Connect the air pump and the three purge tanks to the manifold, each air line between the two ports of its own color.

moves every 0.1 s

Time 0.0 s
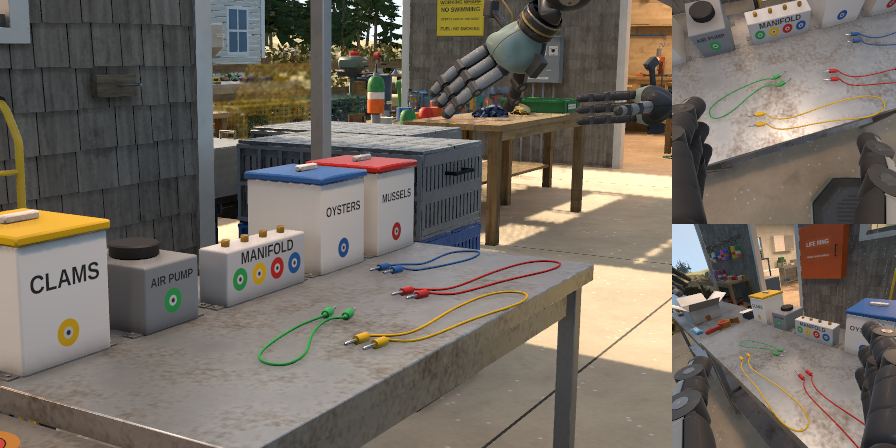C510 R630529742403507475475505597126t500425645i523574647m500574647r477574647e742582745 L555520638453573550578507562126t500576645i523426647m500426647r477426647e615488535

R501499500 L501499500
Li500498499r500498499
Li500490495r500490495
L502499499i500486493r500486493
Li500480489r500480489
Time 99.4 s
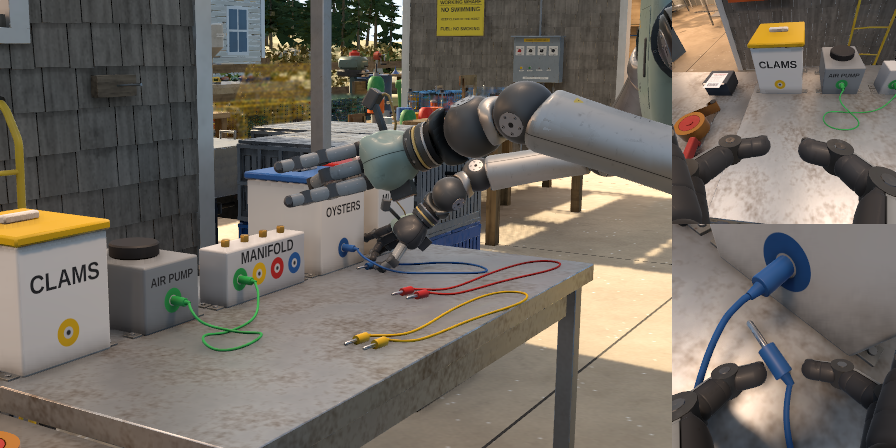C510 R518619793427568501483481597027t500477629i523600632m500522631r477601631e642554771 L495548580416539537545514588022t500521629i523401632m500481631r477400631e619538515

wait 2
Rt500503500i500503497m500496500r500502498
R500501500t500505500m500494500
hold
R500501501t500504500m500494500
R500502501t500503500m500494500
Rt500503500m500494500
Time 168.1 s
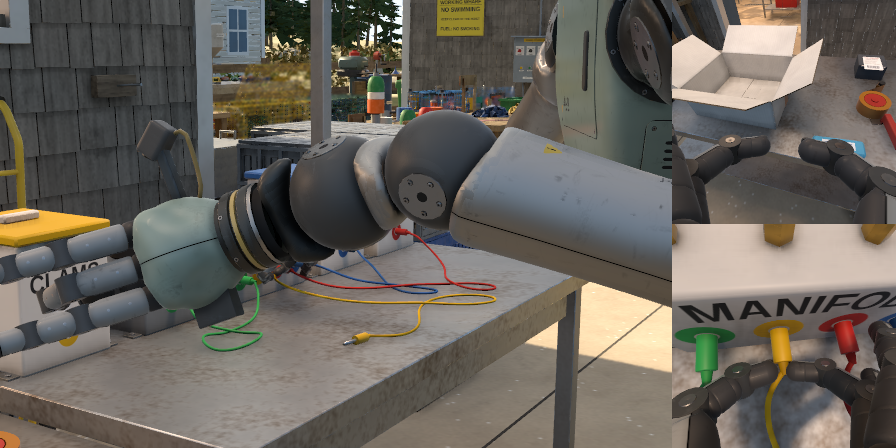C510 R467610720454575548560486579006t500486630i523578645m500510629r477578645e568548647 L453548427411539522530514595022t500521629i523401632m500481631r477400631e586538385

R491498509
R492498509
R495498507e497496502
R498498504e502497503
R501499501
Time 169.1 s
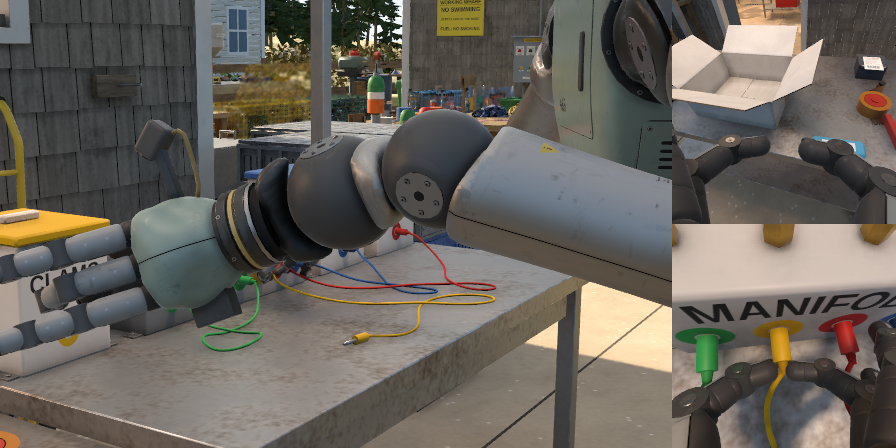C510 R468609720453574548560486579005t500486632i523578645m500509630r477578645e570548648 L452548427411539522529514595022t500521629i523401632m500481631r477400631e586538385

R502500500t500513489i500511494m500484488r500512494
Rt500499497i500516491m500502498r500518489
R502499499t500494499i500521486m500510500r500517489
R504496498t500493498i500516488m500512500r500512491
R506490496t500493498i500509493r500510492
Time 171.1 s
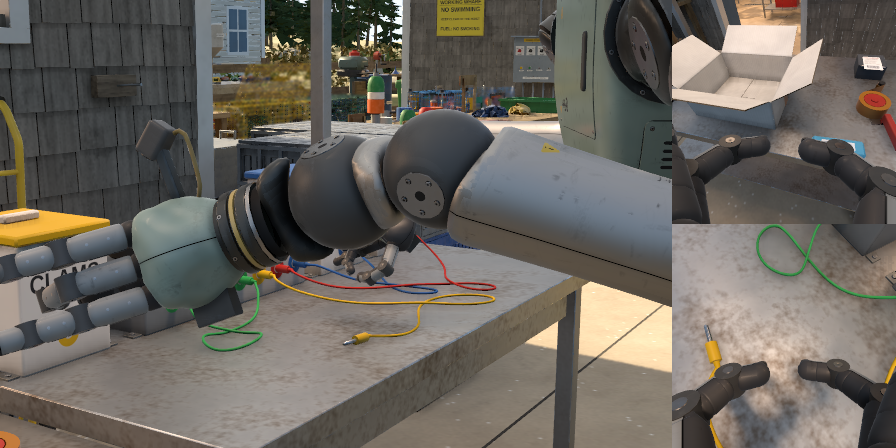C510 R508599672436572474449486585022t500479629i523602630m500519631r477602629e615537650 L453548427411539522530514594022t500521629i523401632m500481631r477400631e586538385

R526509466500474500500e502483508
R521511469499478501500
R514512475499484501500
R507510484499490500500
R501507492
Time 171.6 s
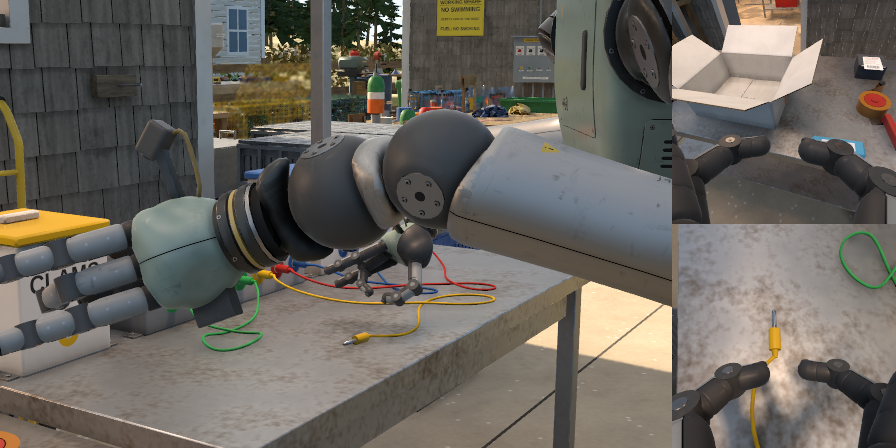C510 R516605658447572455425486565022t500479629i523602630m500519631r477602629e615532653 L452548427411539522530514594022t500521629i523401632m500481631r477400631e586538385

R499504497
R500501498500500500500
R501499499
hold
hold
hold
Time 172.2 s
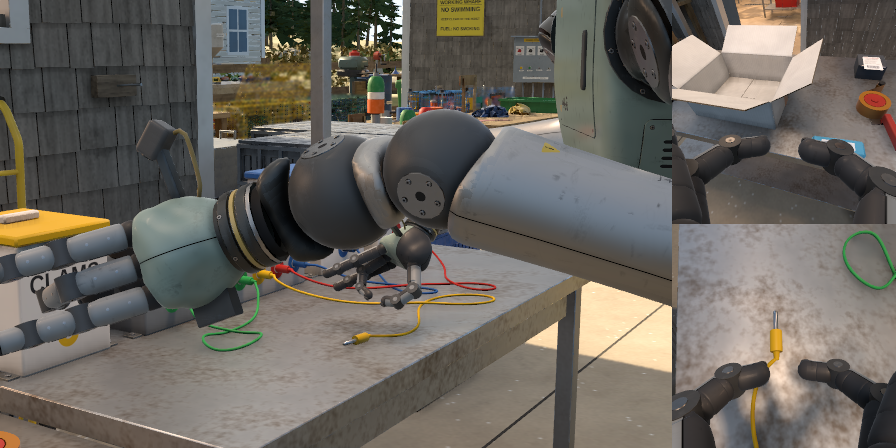C510 R516606658447572455425486565022t500479629i523602630m500519631r477602629e614533653 L453548427411539522530514594022t500521629i523401632m500481631r477400631e586538385

R499503498
R497508495500501500500
R494514492500502500500
R492519490501502500500
R493519490501502499500
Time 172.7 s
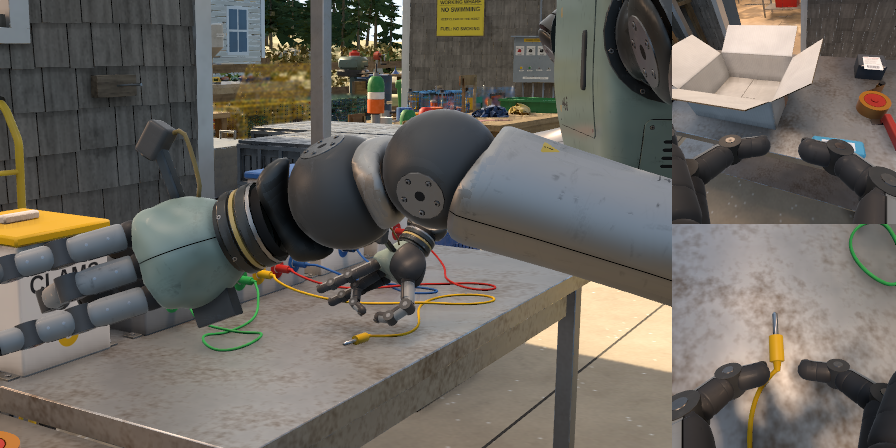C510 R512613654446572456427486567022t500479629i523602630m500519631r477602629e613536651 L452548427411539522530514594022t500521629i523401632m500481631r477400631e586538385

R495516492
R496513494
R498510496
R499507498
R500504499
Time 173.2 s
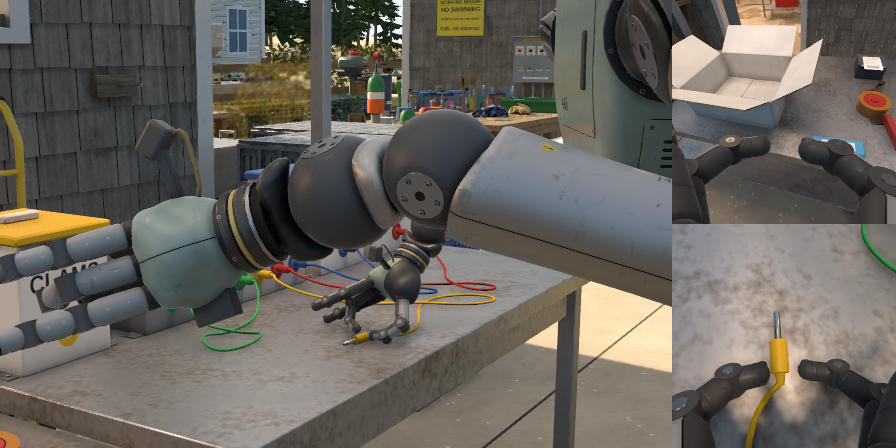C510 R510619652447573457427486567022t500479629i523602630m500519631r477602629e611539650 L453548427411539522530514594022t500521629i523401632m500481631r477400631e586538385

R500501499
hold
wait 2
R501500499t500503500m500496500
R501501498t500505500m500495500
Rm500495500
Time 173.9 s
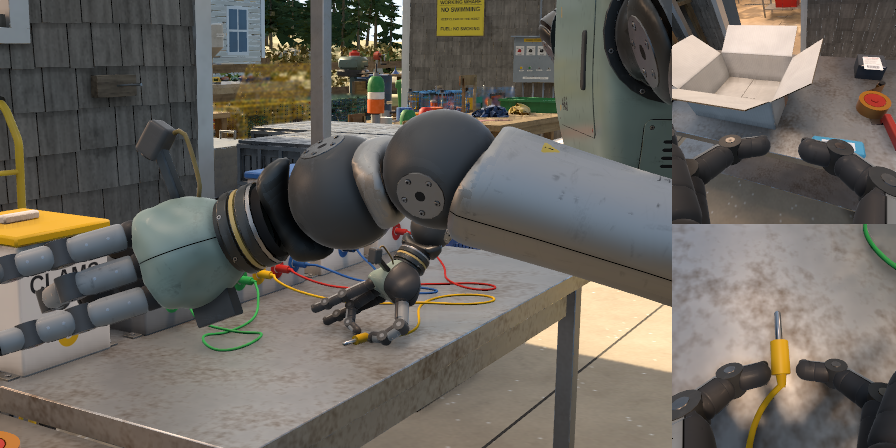C510 R510620651447573457427486567017t500481629i523602630m500516631r477602629e610540650 L453548427411539522530514594022t500521629i523401632m500481631r477400631e586538385

Rt500504500m500495500
R500500500t500503500m500495500
Rt500499499m500499499
R501500500t500503497i500499501m500492495r500497502
Rt500509494i500496503m500484490r500494505
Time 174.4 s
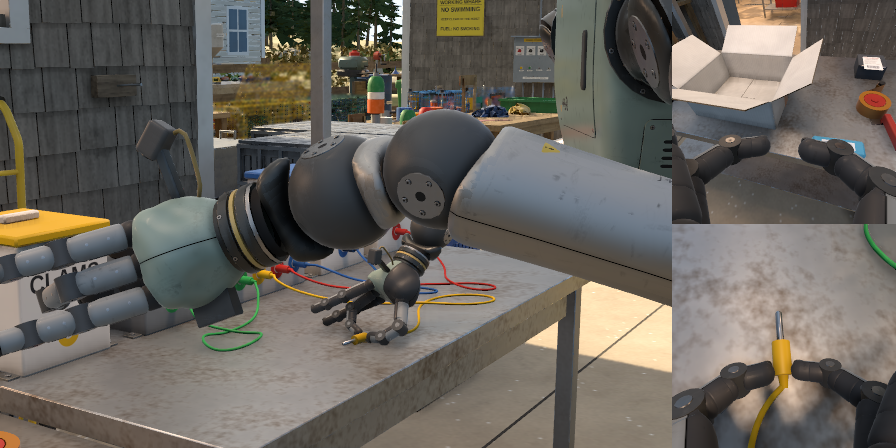C510 R510620651447573457427486567012t500483629i523602630m500513630r477602630e610540650 L453548427411539522530514594022t500521629i523401632m500481631r477400631e586538385

R501498500t500514491i500493506m500478485r500494505
R501494500i500493506r500494505
R501485499t500515491i500494505m500478485r500494505
R500477499t500512493i500494505m500482489r500493505
R497471498500502500500t500509496i500493505m500487493r500493504
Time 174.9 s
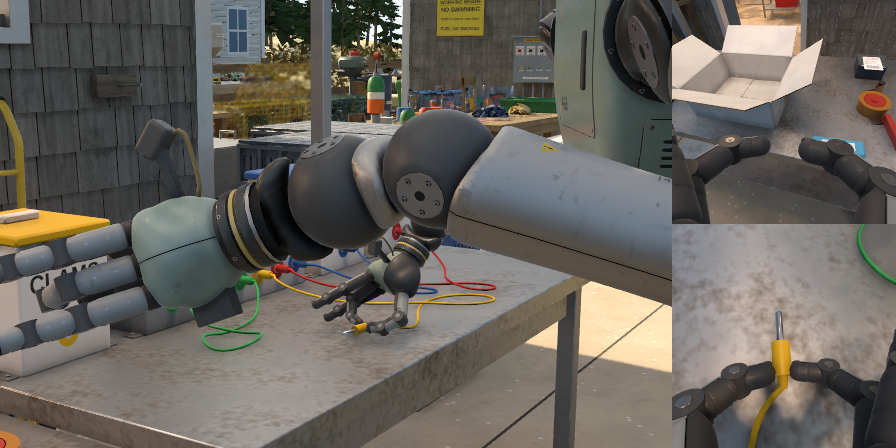C510 R510615651447573457427486567010t500484629i523593637m500512630r477593637e612538650 L453548427411539522530514594022t500521629i523401632m500481631r477400631e586538385

R491469495500504500500t500507496m500489494r500493504
R479472489500509500500i500497502r500493504e503503497
R467476483500514500500r500493504e498511495
R459480479500518500500r500493504e491517493
R454482477500520501500r500493503e484518494
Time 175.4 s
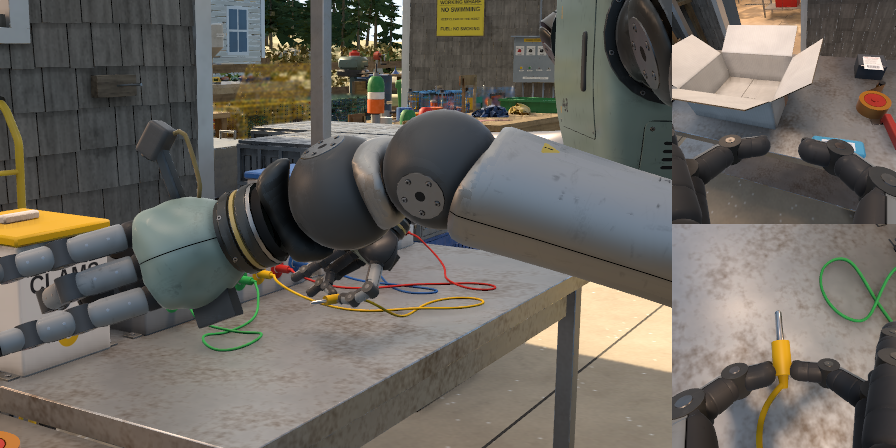C510 R496601645439573469443486581010t500484629i523587641m500512630r477583643e612542648 L453548427411539522530514594022t500521629i523401632m500481631r477400631e586538385

R452482476500521501500m500487493
R451482476500522500500t500509495m500485491
R451482477500522500500t500511494m500483489
R451483476500522500500t500509495m500485491r500499501
R451487476501522500500t500511494m500483489
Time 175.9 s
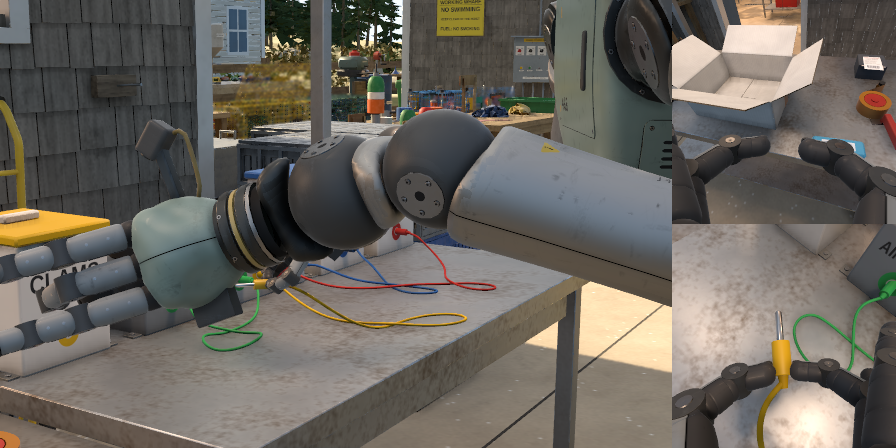C510 R469592632432573495479487597010t500485629i523586642m500512630r477578645e592550647 L452548427411539522530514595022t500521629i523401632m500481631r477400631e586538385

R451492477501522500500t500512493m500481488
R450498478501522501500t500510494m500483489e441536460
R449503476500521501500t500512493m500481488e446540445
R448509473500521500500t500513492m500479486e448525452
R449511474501522500500t500515491m500477484e446499474
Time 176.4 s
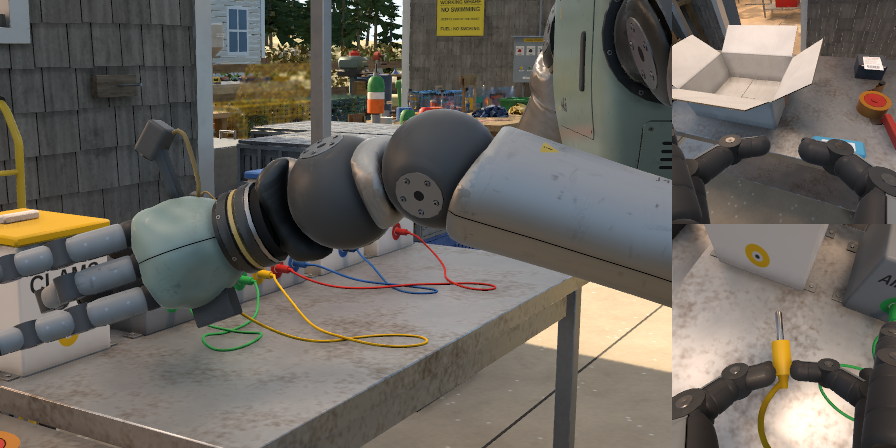C510 R441592619436573522519487597010t500485629i523586642m500512630r477577646e561566627 L452548427411539522530514594022t500521629i523401632m500481631r477400631e586538385

R451512478501522500500e443485485
R453511482501521500500m500476483e440480481
R459510489501517500500t500515490
R466507496501512501500
R478504502500506501500
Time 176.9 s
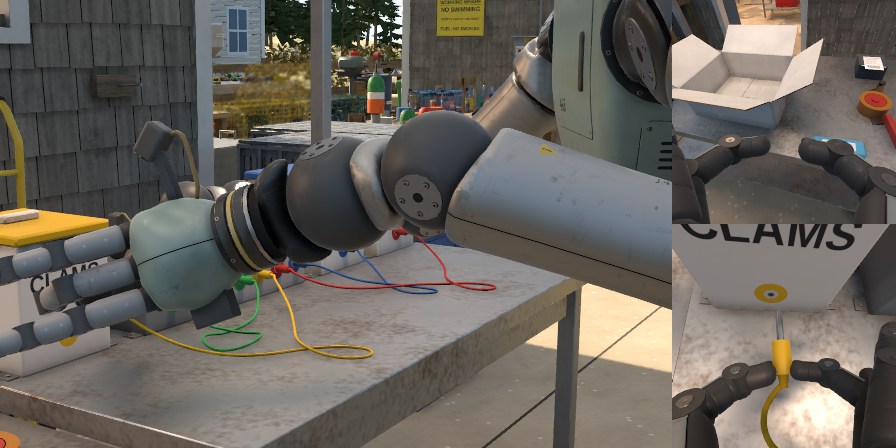C510 R417598610448574543550485585010t500485629i523586642m500512631r477577646e533557615 L452548427411539522530514595022t500521629i523401632m500481631r477400631e586538385

R489502504500502501500
R496501504t500514492m500477485
Rt500510494i500501499m500482489r500499500
Rt500507496m500487493r500498501
Ri500502499r500499500
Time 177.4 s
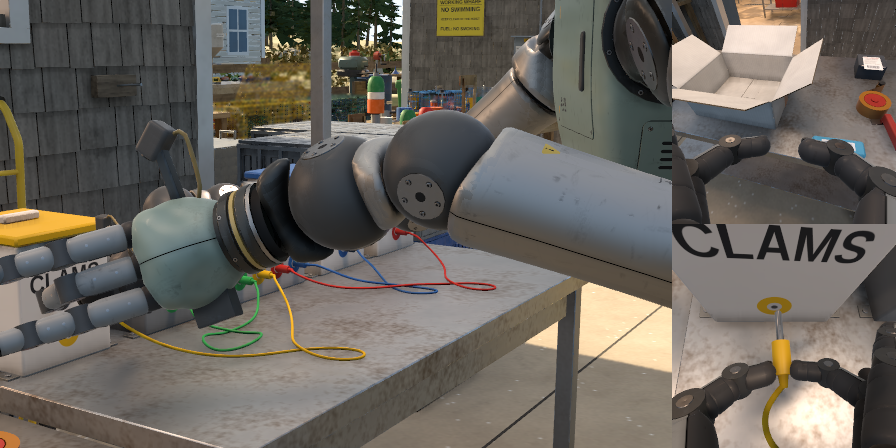C510 R414598611448573544552486584010t500485629i523585643m500512631r477576646e530555614 L453548427411539522530514594022t500521629i523401632m500481631r477400631e586538385

Rr500501500
hold
R502499502
R502499503
hold
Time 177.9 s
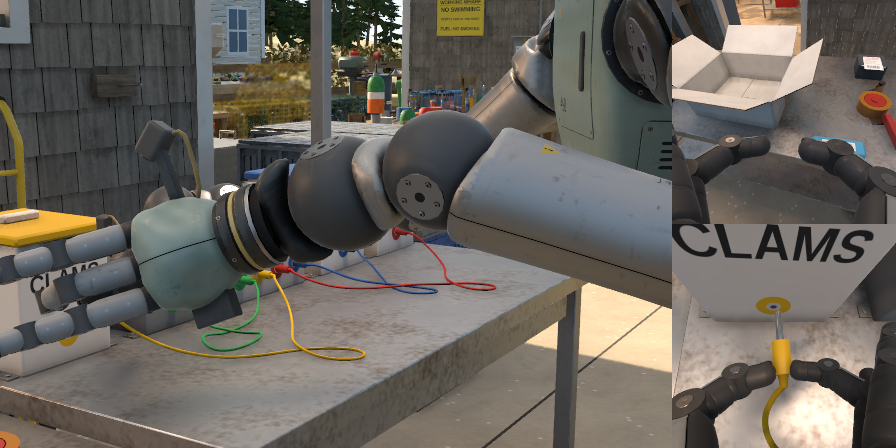C510 R414598611448573544552486584010t500485629i523587641m500512631r477577646e530555614 L452548427411539522530514595022t500521629i523401632m500481631r477400631e586538385

hold
hold
R500504501499501500500t500510494i500502499m500483489r500501499
R498510501499502499500t500511494
R495517501500503499500m500482488
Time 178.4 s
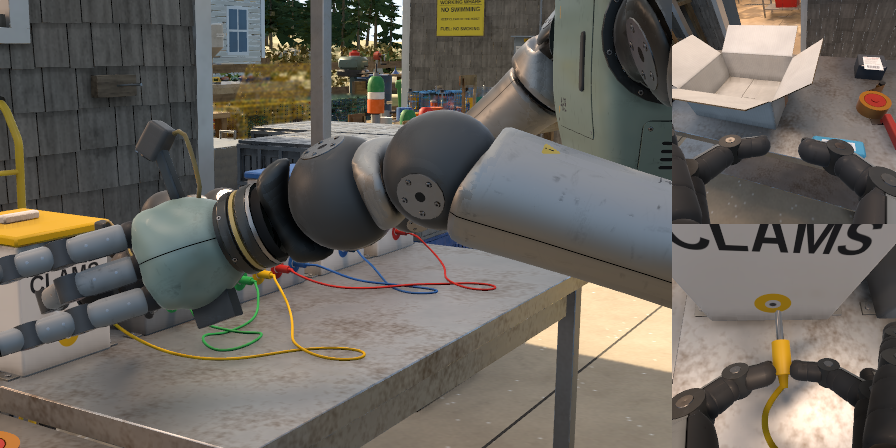C510 R413602611450574545553486583010t500485629i523588641m500512631r477578645e529555613 L453548427411539522530514595022t500521629i523401632m500481631r477400631e586538385

R494521502500503499500
R493518504499502499500
R491510506
R490505507500501500500
R490501507
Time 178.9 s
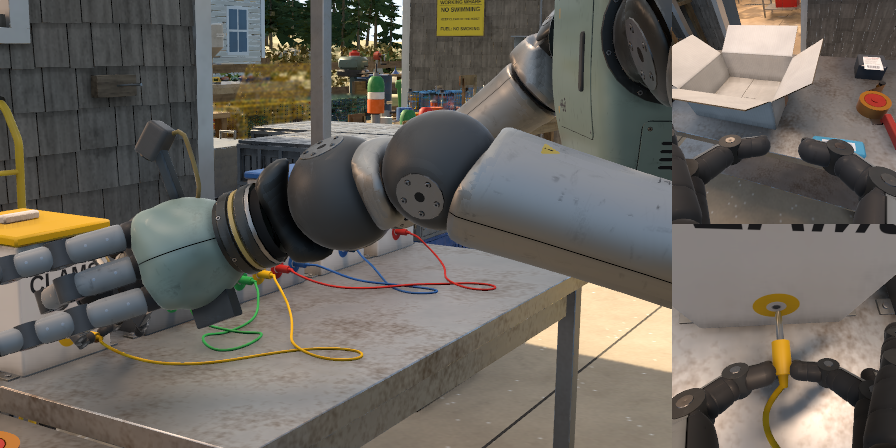C510 R407609614452575546556486582010t500485629i523589640m500512631r477578645e524553607 L452548427411539522530514594022t500521629i523401632m500481631r477400631e586538385

R491499508
R493498507
R495499506t500514492m500478485
R496499505t500516490m500476482
R495498506t500518488m500473479
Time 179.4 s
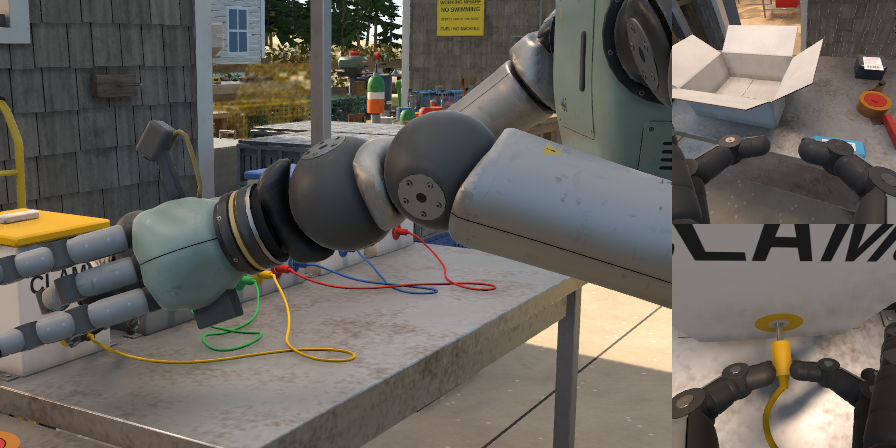C510 R404609616452575546556485582010t500485629i523589640m500512631r477578645e520550604 L453548427411539522530514595022t500521629i523401632m500481631r477400631e586538385

R495499507t500520487m500470476
R496499506t500522484m500468472
R497499505m500467470
hold
Rm500467471
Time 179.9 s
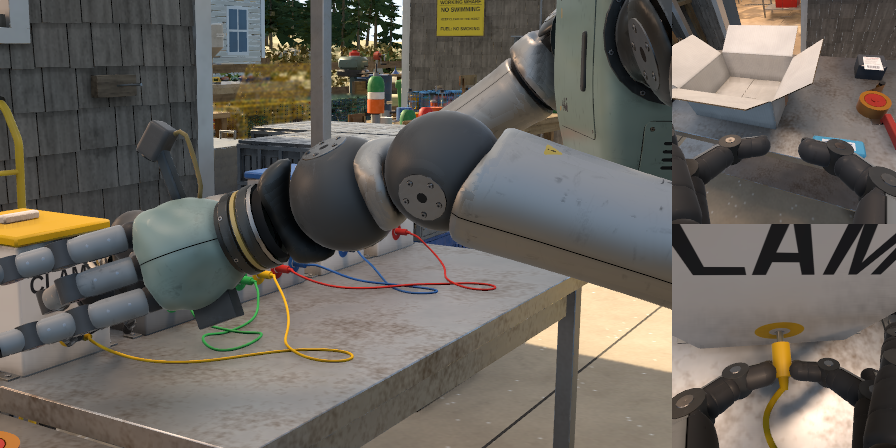C510 R403609616452575546555485582010t500485629i523589640m500512631r477578645e519548603 L453548427411539522530514595022t500521629i523401632m500481631r477400631e586538385

hold
hold
R501499503t500518488m500473479
R502498502t500506497m500489495
R503499502t500499500m500499500
R504499501m500501500
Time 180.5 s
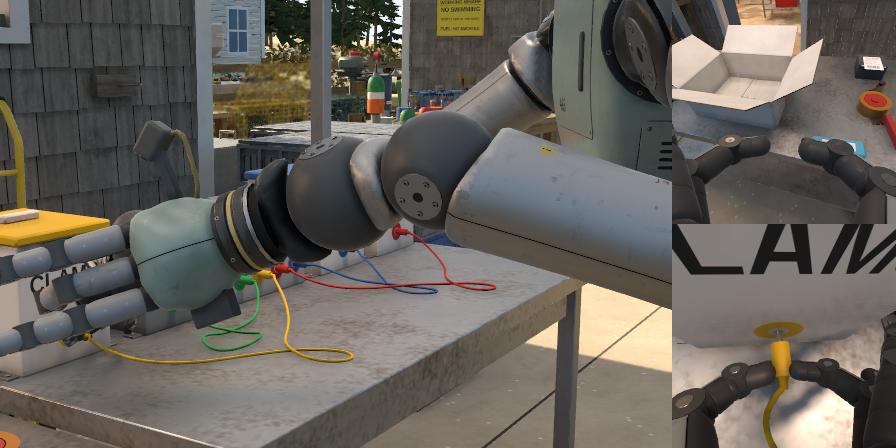C510 R403609616452575546556486582010t500484630i523589640m500512631r477578645e519549604 L452548427411539522530514594022t500521629i523401632m500481631r477400631e586538385

R506500499500502500500t500499500
R508501497500503500500t500499500m500502500
R509502495500504500500t500497499m500503500
R508501496500503500500m500503500
R505500498i500504497m500503500r500507497
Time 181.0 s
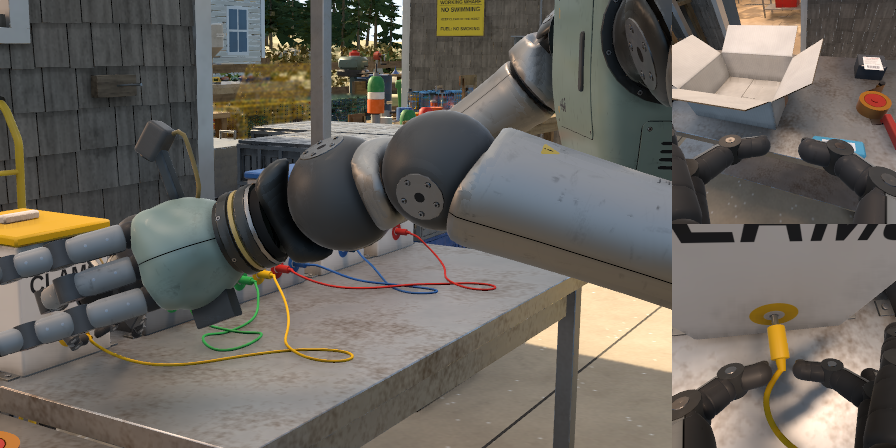C510 R406610615454575548560485579017t500481629i523589640m500515631r477578645e521551604 L452548427411539522530514594022t500521629i523401632m500481631r477400631e586538385

R503500500500501500500t500500499i500507495r500514492
Ri500507495r500514492
R501499500t500502499i500508494m500500499r500513491
Ri500506495r500511492
Rt500504500i500507494m500496499r500511492
